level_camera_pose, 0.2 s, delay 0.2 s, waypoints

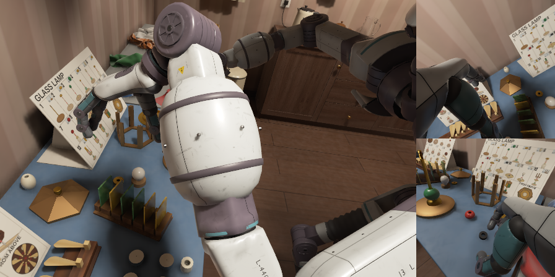R 30 681 1040, 8 90 -42, -94 -7 -33, 33, tips 23 19 143, 25 91 136, 9 54 92. L -126 369 468, 0 100 0, 100 0 -6, 119, tips 22 14 152, 30 -130 154, 6 -130 154. Base. Camera 1481, 8 61 79, 99 -14 0
R508670510508590458406493467033t500500500i500500500m500500500 L469592367500600500600500494119t500500500i500500500m500500500 B500500500

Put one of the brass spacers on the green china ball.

R510673523509590458407493465028t501503494i500498499 B500499500
